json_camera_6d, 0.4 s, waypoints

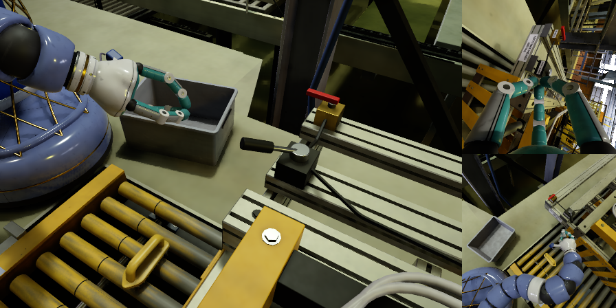R -88 -77 584, 81 25 53, 58 -26 -77, 4, tips 0 -10 147, 9 5 147, -9 5 147. Camera 935, 2 -72 -69
{"arm": {"position": [-0.088, -0.077, 0.584], "rotation": [0.058, -0.932, 0.358, 0.582, -0.260, -0.771], "gripper": 0.004, "thumb": [0.000, -0.010, 0.147], "index": [0.009, 0.005, 0.147], "middle": [-0.009, 0.005, 0.147]}}

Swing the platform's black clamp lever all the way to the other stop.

{"arm": {"position": [-0.016, -0.015, 0.563], "rotation": [0.055, -0.930, 0.364, 0.583, -0.266, -0.768], "gripper": 0.004, "thumb": [0.000, -0.010, 0.147], "index": [0.008, 0.005, 0.147], "middle": [-0.008, 0.005, 0.147]}}
